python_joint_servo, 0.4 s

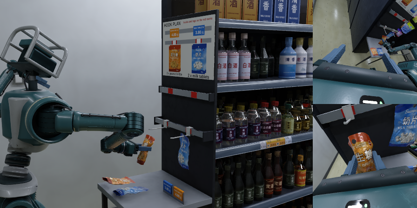R joints 87 25 -122 115 -5 -92 -62, 535 -91 192, 98 -4 -19, -4 -100 1, 43. L joints 107 133 -53 112 -39 91 -10, 184 466 485, 76 -43 -49, -32 -90 29, 110. Torso joints 386. Base. Camera -232 -1504 649, 50 85 -15, 86 -50 0
right.servo_j([1.522, 0.439, -2.122, 2.015, -0.084, -1.603, -1.076])
right.gripper.move(0.043)
left.servo_j([1.869, 2.322, -0.927, 1.951, -0.687, 1.589, -0.183])
left.gripper.move(0.110)
torso.move(0.386)
base.move(0.000, 0.000, 0.000)

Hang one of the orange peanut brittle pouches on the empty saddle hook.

right.servo_j([1.467, 0.405, -2.135, 1.985, -0.327, -1.770, -1.073])
left.servo_j([1.872, 2.324, -0.931, 1.953, -0.687, 1.588, -0.185])
torso.move(0.387)
